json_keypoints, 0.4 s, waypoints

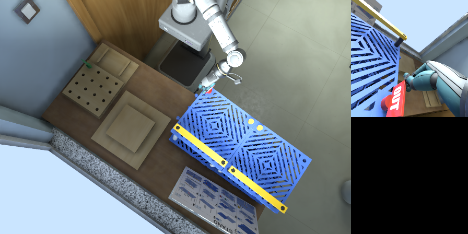R 418 352 272, 11 -3 -99, 85 -52 11, 0, tips 27 55 95, 16 34 102, 4 38 102. Base. Camera 788 444 1264, -18 -13 -98, -56 83 -1
{"arm": {"points": [405.0, 355.5, 390.9, 409.7, 357.2, 270.6, 426.6, 346.8, 272.8], "thumb": [27.5, 55.0, 94.6], "index": [16.3, 34.4, 102.1], "middle": [4.2, 37.6, 102.0]}, "base": [0.0, 0.0, 0.000]}

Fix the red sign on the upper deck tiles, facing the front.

{"arm": {"points": [404.5, 357.2, 389.5, 409.8, 357.6, 269.2, 426.2, 346.5, 271.6], "thumb": [18.6, 66.6, 86.3], "index": [15.4, 19.1, 91.9], "middle": [4.2, 32.3, 98.3]}}
